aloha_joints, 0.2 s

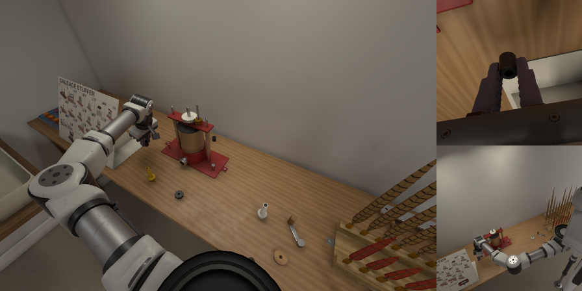R joints -63 91 96 72 104 79 108, 831 340 61, 15 27 -95, -87 50 0, 18. Torso joints 602. Base. Camera 252 1 617, 71 1 -70, 1 -100 0
[-1.091, 1.586, 1.672, 1.254, 1.823, 1.377, 1.887, 0.17, 0.602, 0.000, 0.000, 0.000]

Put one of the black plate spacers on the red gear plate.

[-1.078, 1.651, 1.633, 1.293, 1.775, 1.446, 1.855, 0.00, 0.602, 0.000, 0.000, 0.000]
